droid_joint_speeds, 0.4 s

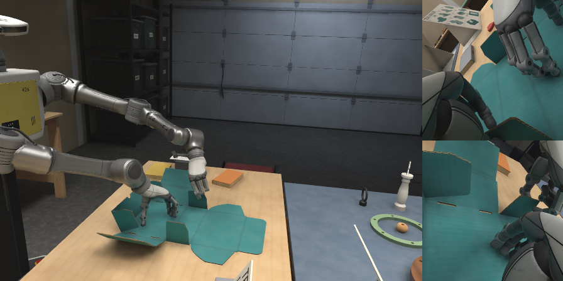R joints 74 39 -91 88 68 -30 21, 713 -31 16, 1 0 -100, 58 81 1, 93, tips 9 -5 133, 24 105 135, 6 103 134, -12 106 131. L joints 69 31 -64 60 91 -43 -46, 834 91 55, 28 0 -96, -28 96 -8, 5, tips 17 -35 122, 19 -64 124, 7 -47 80, -11 -44 71. Torso joints 702. Base. Camera 1142 -935 601, -25 92 -29, 96 27 4

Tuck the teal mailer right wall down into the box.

[0.00, 0.00, 0.00, -0.01, 0.01, 0.00, 0.00, 0.10, -0.002, 0.003, -0.001, 0.000, 0.000, 0.000, 0.002, 0.005, 0.004, 0.000, 0.000, 0.000, -0.03, 0.01, 0.08, -0.01, 0.07, -0.15, -0.67, 1.00, 0.002, -0.015, 0.000, 0.003, 0.014, 0.001, 0.000, 0.000, 0.000, 0.000, 0.000, 0.000, -0.001, 0.000, 0.000, 0.000]
